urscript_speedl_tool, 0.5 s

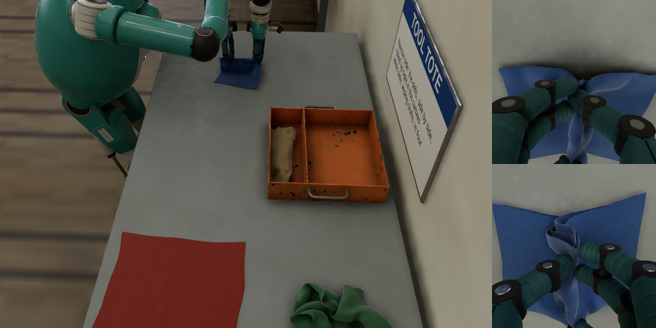R -64 964 1489, 12 99 -2, 9 1 100, 0, tips 0 -9 146, 12 10 145, -12 6 147. L 41 960 1478, -3 100 0, -10 -1 -100, 0, tips 0 5 147, 12 -6 147, -12 -6 147. Base. Camera 1022, 0 71 70, 100 0 0

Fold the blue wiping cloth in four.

speedl(in_tool([-0.004, -0.001, -0.039, 0.00, 0.03, 0.00]), a=5) # right
rq_move(255) # right
set_thumb([0.000, 0.000, 0.000]) # right
set_index([0.000, 0.000, 0.000]) # right
set_middle([0.000, 0.000, 0.000]) # right
speedl(in_tool([-0.001, 0.001, -0.036, 0.01, -0.03, 0.00]), a=5) # left
rq_move(254) # left
set_thumb([0.000, 0.000, 0.000]) # left
set_index([0.000, 0.000, 0.000]) # left
set_middle([0.000, 0.000, 0.000]) # left
set_base([0.000, 0.000, 0.000])
